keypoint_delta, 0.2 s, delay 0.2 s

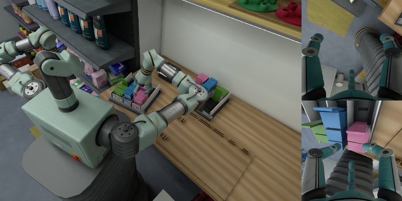R -63 783 758, -29 96 2, 49 17 -85, 60, tips 0 -39 147, 33 20 147, -32 19 146. L -504 725 831, 0 100 0, 97 0 22, 142, tips 0 82 147, 71 -41 147, -71 -41 147. Base. Camera 929, 0 75 66, 100 -1 0

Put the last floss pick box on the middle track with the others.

R536535495474483508475497501t500500500i500500500m499501500 L499500501t500500500 B500500500
